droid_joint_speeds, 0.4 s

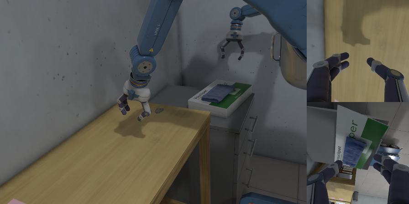R joints 164 84 78 -60 -77 153, 438 -560 247, 5 34 -94, -98 -16 -11, 74, tips 0 -46 145, 12 45 146, -12 45 146. L joints 137 9 105 36 -11 -44, 617 228 260, 39 -17 -90, -92 0 -40, 42, tips 0 30 146, 12 -29 146, -12 -29 146. Torso joints 700. Camera 156 868 664, 46 -78 -42, -88 -46 -11

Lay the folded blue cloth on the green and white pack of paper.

done
